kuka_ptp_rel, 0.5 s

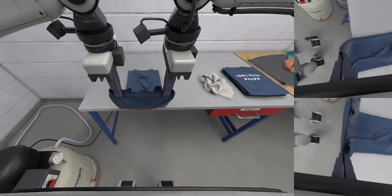R joints 121 26 -97 106 -68 88 -13, 407 -72 1039, 11 0 -99, 99 2 11, 5. L joints 106 32 -80 110 103 -101 -9, 402 103 1037, 12 0 -99, 99 2 12, 5. Torso joints 321. Base. Head 0 48. Camera 149 0 1288, 67 0 -74, 0 -100 0

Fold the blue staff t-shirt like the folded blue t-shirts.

R: PTP_REL {A1 -0.26, A2 -1.40, A3 0.35, A4 -6.10, A5 -0.53, A6 1.68, A7 -4.24}
R: GRIP(0.0)
L: PTP_REL {A1 0.51, A2 -1.45, A3 0.34, A4 -6.03, A5 -1.19, A6 -1.33, A7 -4.54}
L: GRIP(0.0)
